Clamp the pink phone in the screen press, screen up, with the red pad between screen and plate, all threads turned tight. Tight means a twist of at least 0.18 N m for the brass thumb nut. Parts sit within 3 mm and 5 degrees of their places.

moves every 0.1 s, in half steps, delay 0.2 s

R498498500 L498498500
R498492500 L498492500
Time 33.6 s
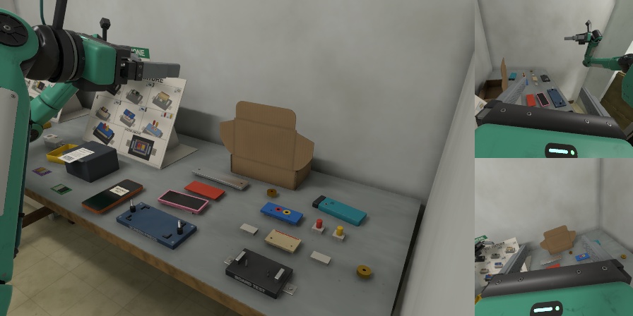C526 R468526391559517579578512439110e445577278 L419549496557508418418501443110e320604517

R496478499e501482502 L498478500e502480500
R496462499e500466502 L496462499e502464499
R497450497e500454502 L496452499e502452499
R496452499e501456502 L496452499e502454500
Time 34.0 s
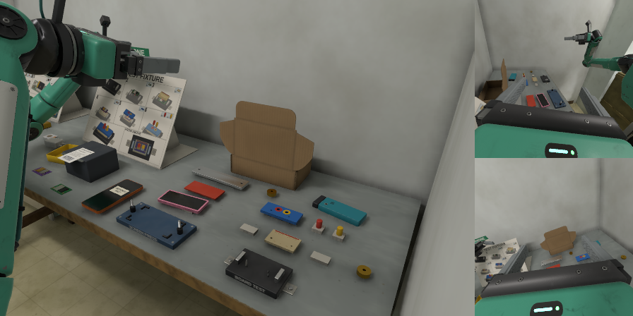C526 R468523391559518579578512439110e445576278 L419546496557508418418501443110e320602517

R498458500e500460500 L498458500e500458500
R498474500e498474500 L498472500e500470498
R498488500
hold
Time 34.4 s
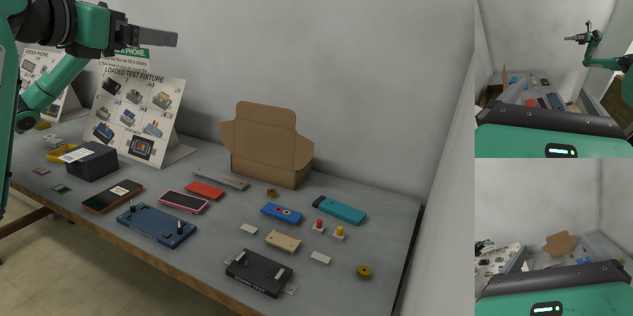C526 R468514391559518579578512439110e445566278 L419537496557508418418501443110e320593517

hold
hold
hold
R496498499
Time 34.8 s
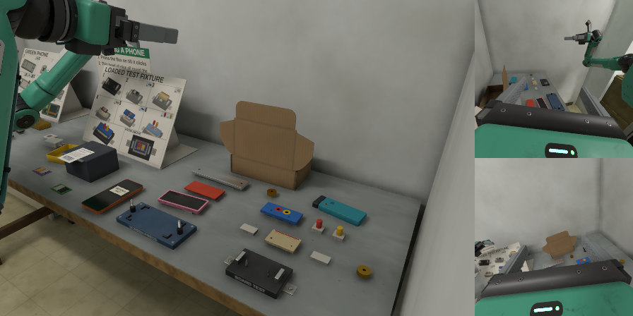C526 R468513391559518579578512439110e445565278 L419537496557508418418501443110e320591517

R500502502501500502500
R502510509502500509500
R506520516503500515500
R508530525501500521500e513510524
R510542535501500529500e517510531
R510550544502500535500e520514538
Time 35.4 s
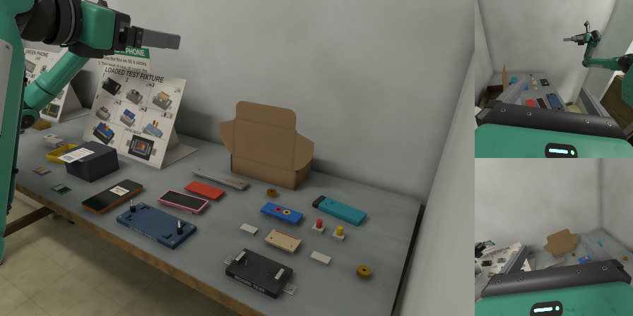C526 R469516393558520579577518439110e446566280 L419537496557508418418501443110e320591517

R508560553503500540500e522518546
R504570563500500543500e524518555
R497580573497500547500e526516564
R489586582494502550500e528512571
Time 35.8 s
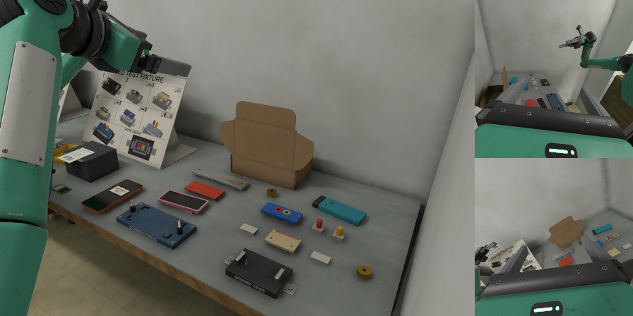C526 R471526402551532580571537440110e449569287 L419537496557508418418501443110e320591517

R479592588490502551500e529510577
R468598591486504550500e529506583
R458604591480506549500e528500589
R450608589475510545500e527494593
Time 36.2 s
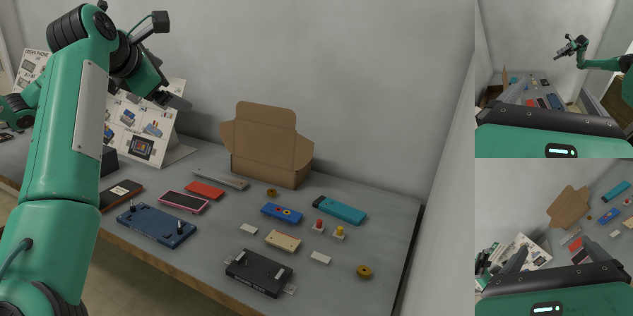C526 R470545419537551578553557437110e455571301 L419537496557508418418501443110e320591517

R443608585470512540500e526486599
R437608575467514535500e523476600
R437608565464516528500e519470601
R440606552460520521500e513470602 L498498500
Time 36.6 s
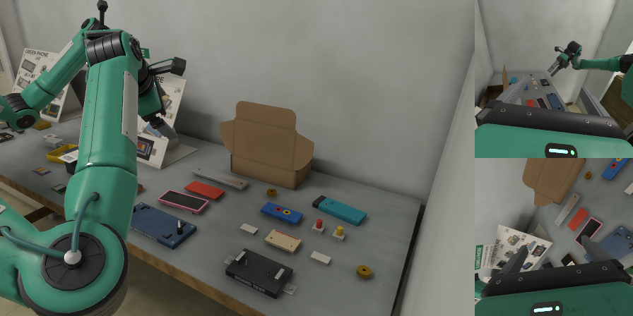C526 R461567438521573565529559425110e461570320 L419537496557508418418501443110e320591517

R446602538458522513500e509464601
R457596527460526505500e505456598
R470588513462528495500e500454593
R483578502462528489500e497448588
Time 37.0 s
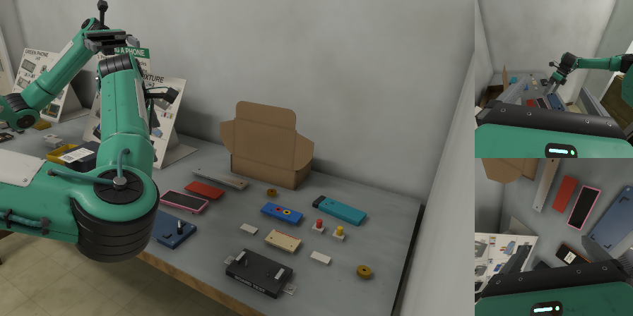C526 R449590450514591539509538408110e464564341 L419537497557508418418501443110e320591517

R498566493465528483500e493448583
R512554486469528476500e488452577
R521542482474528473500e485452570
R527530480478526470500e485450564
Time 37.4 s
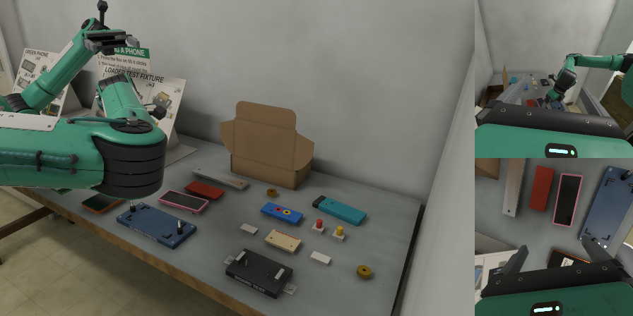C526 R445608452525596509490512401110e464553359 L419537497557508418418501443110e320592517

R534518479483524469500e485452554
R538510480487522470500e485460546
R537502482488520472500e484464541
R533498483492516475500e486470534
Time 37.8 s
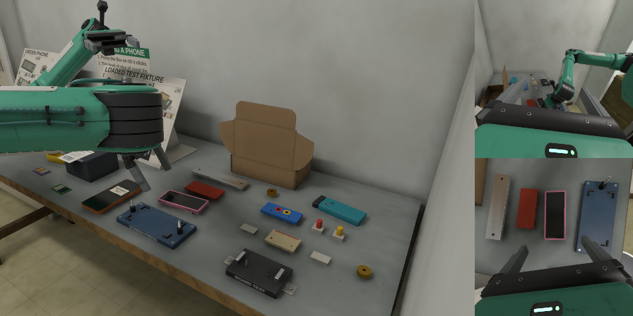C526 R450615448544589487472499404110e461543372 L418537497557508418418501443110e320591517

R528494488494512480500e488478526
R521494489495510485500e491486519
R514494493496506489500e492490515
R507496496
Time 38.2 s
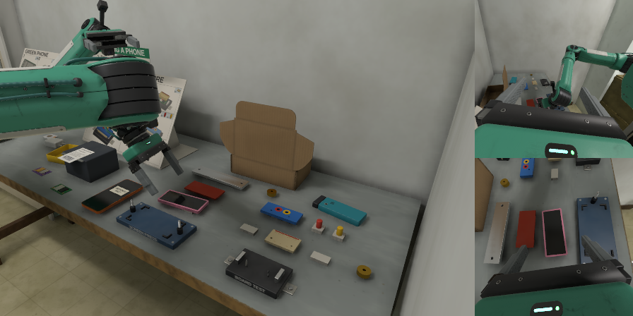C526 R458616445557578475460499408110e458536379 L418537497557508418418501443110e320592517

R502498499500500498500
hold
hold
R499498496
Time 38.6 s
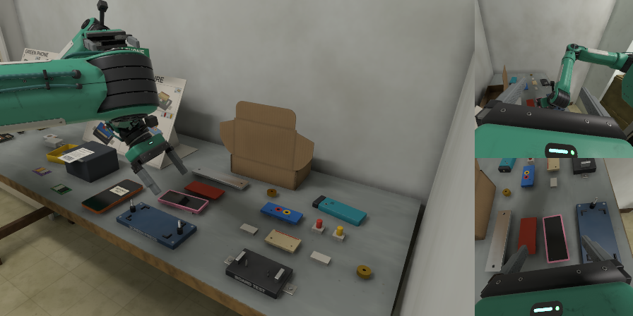C526 R460615445560575472458500409110e457535381 L418537497557508418418501443110e320591517

R503504495500500500461
R511512490
R518522486
R520526484
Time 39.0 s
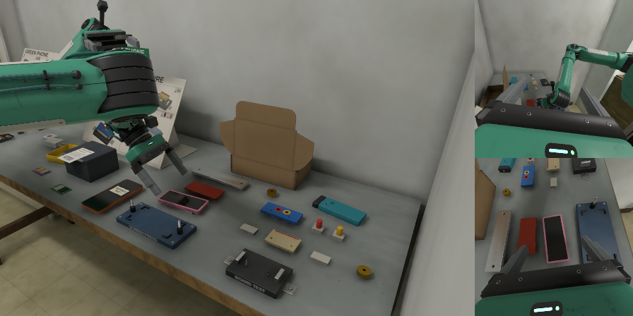C526 R460616444560575472458500409100e457535381 L418537497557508418418501443110e320591517

R520526486
R520526486
R520524486
R517520488
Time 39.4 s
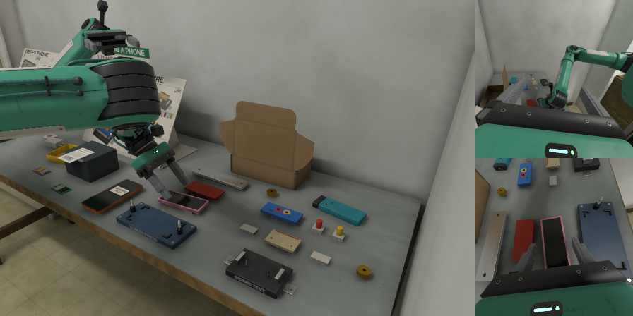C526 R464621442560575472458500409071e458538379 L419537497557508418418501443110e320591517

R512514493
hold
R500500498
hold
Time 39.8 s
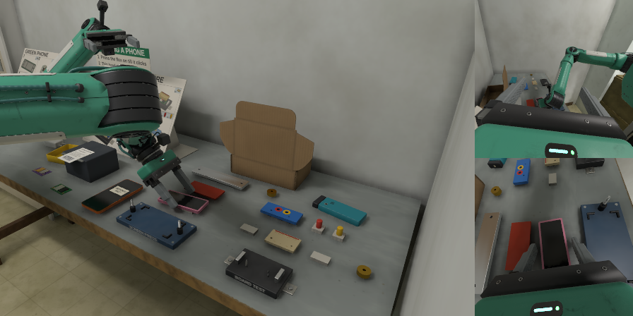C526 R468626440560575472458500409071e459540377 L419537497557508418418501443110e320591517

hold
hold
hold
R499496496
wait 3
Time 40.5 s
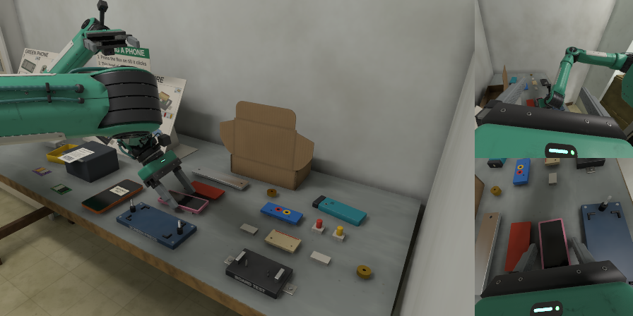C526 R468626440560575472458500409071e459540377 L419537497557508418418501443110e320591517

R499498498500500500460
R499498498500500500460
R499498498500500500460
R499498498500500500490
R499486496500500500490
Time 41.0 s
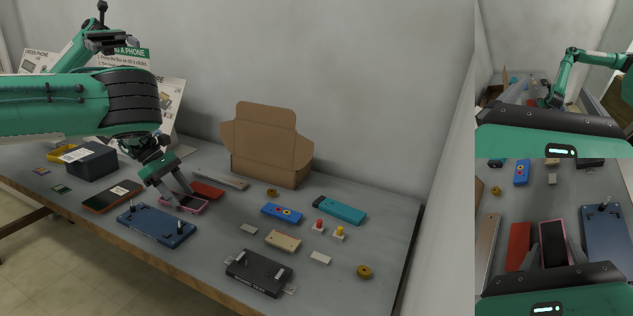C526 R468626440560575472458500409055e459540377 L419537497557508418418501443110e320591517

R496464491500502500490
R485452470502506500500
R466458436500510500500
R452478410500512500500e517484455 Le506500499
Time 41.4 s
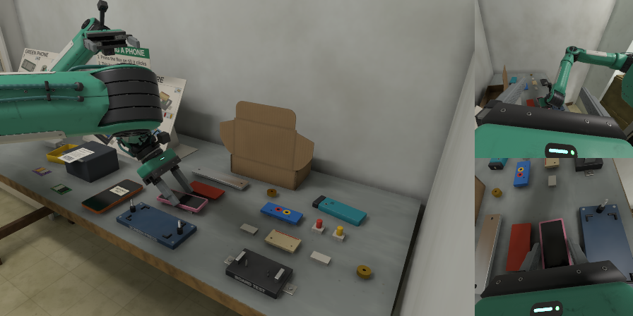C526 R467623439560575472457500410055e460538376 L419537497557508418418501443110e320591517

R447492403500512500500e518494451
R456506417500510500500e513506462
R468522443498510500500e507514481
R483524469e500516498
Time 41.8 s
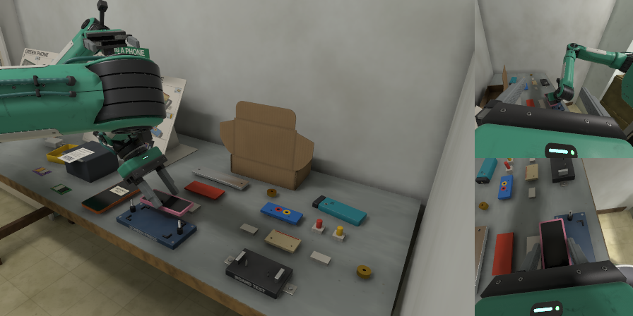C526 R459617424558575468451501413055e463534366 L418537497557508418418501443110e320591517

Re500512500
R497500497
hold
hold
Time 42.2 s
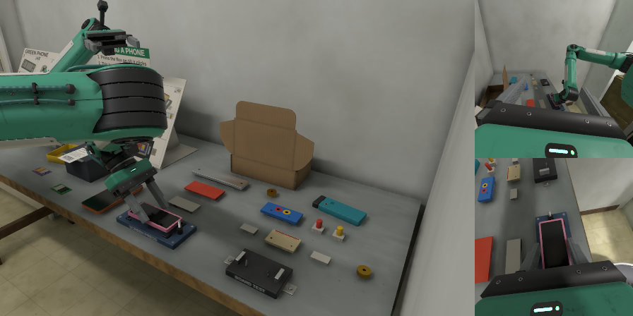C526 R455621416556575465447500415055e464537364 L419537497557508418418501443110e320592517

R500506498
R500512498500502500500
R499516498
R499512498
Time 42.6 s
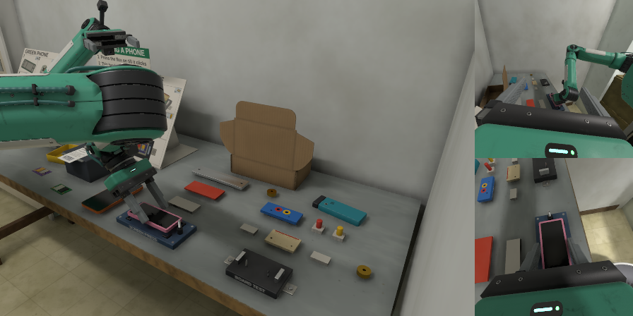C526 R455621416556575465447500415055e464537363 L419537497557508418418501443110e320592517

R499506498
hold
hold
R499500496
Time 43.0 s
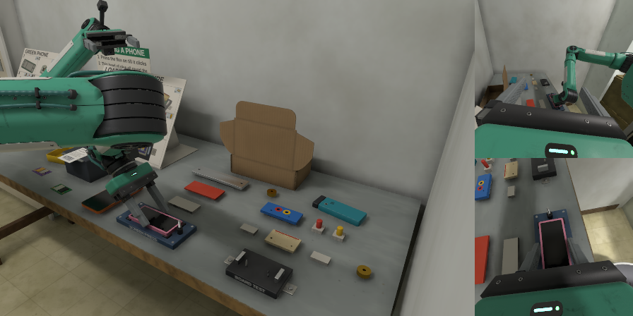C526 R455624416556575465447500415055e464539364 L418537497557508418418501443110e320591517

R499500496500500500513
hold
hold
hold
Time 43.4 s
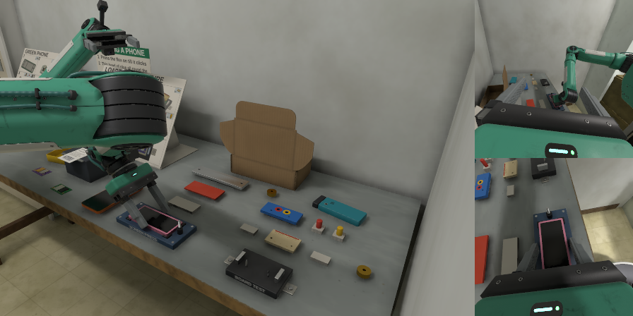C526 R455624416556575465447500415068e464539364 L419537497557508418418501443110e320592517

R498496500
R495478505
R494460515
R505456540
R519464566
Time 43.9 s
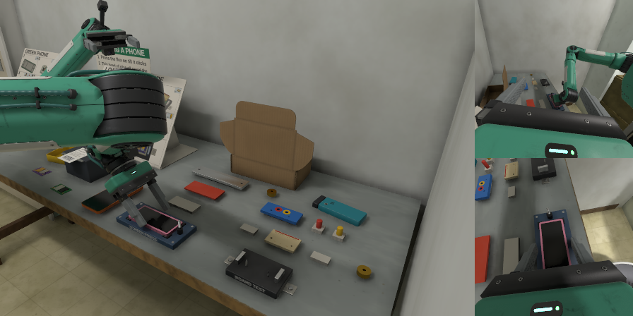C526 R454622417556575465447500415068e464539364 L419537497557508418418501443110e320592517

R533476586499498498500
R539488594e473498570
R541494594499498498500e471500571
R541494594
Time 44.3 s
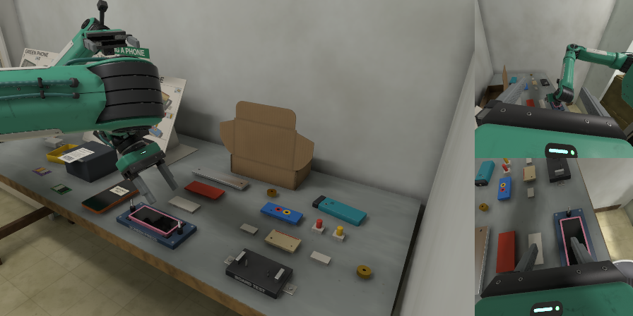C526 R459615432557574464447500415068e461536372 L419537497557508418418501443110e320592517

R540494592501498496500
R537494585
R531496569500496498500
R521498548
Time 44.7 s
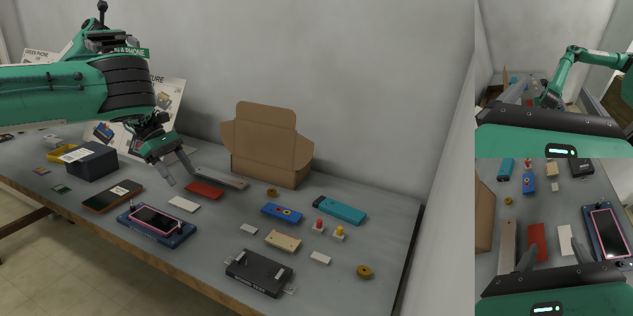C526 R467615451558573464447500415068e454537386 L419537497557508418418501443110e320592517

R511498523
R505498505
hold
hold
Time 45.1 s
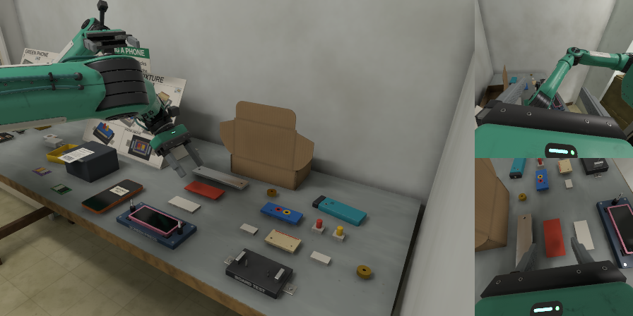C526 R471614461558573464448499414068e449539394 L418537497557508418418501443110e320592517

R513516491500500498497
R527534482
R534544477
R534540477
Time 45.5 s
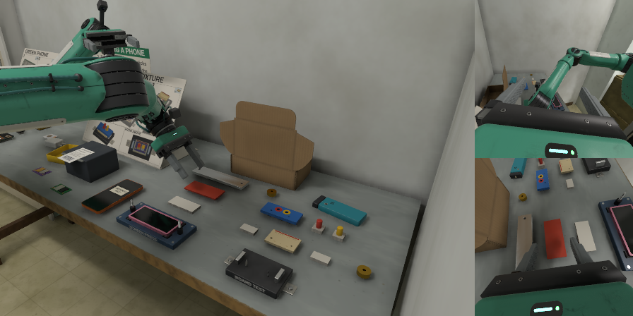C526 R473617460559572465449500414065e449539394 L418537497557508418418501443110e320591517

R527532480
R520524484
R511514490
hold
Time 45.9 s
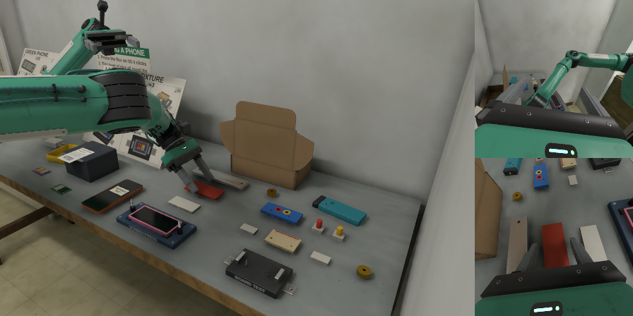C526 R480625456559572465449500414065e451544391 L419537497557508418418501443110e320592517

hold
hold
R501498496500500500460
R501498496500500500460
R499498498502500500460
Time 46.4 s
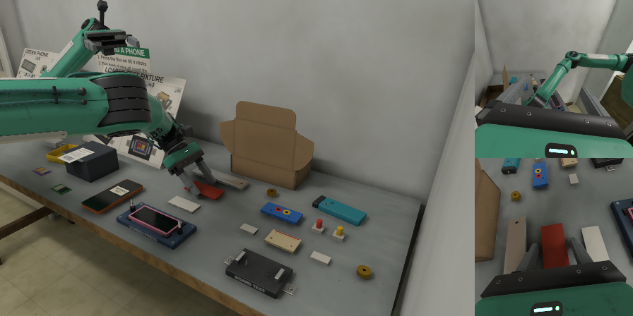C526 R481626455559572465449500414065e451545391 L418537497557508418418501443110e320592517

R499498498502500500490
R499486496500500500490
R498464493500500500490
R487452478
